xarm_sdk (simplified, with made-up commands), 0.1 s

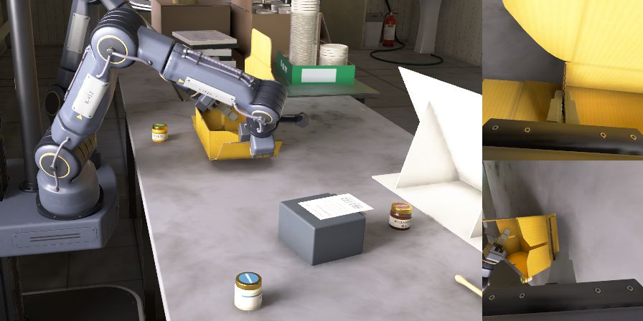R 488 -269 70, 9 71 -70, 0 -70 -71, 0. L 516 90 47, 76 -1 -65, 0 -100 1, 2. Base. Camera 135 -1555 532, 23 91 -35, 97 -23 2
right.set_servo_cartesian([487.5, -268.6, 69.6, -134.6, -3.6, -4.0])
right.set_gripper_position(0)
left.set_servo_cartesian([516.2, 90.0, 47.3, 179.4, -49.2, 0.3])
left.set_gripper_position(19)
base.move(0.0, 0.0, 0.0)

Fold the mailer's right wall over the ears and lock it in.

right.set_servo_cartesian([487.1, -239.5, 92.5, -131.2, -5.0, -6.4])
right.set_gripper_position(232)
left.set_servo_cartesian([517.6, 88.5, 41.0, 180.0, -49.2, -0.3])
left.set_gripper_position(0)
base.move(0.2, 0.0, 0.0)
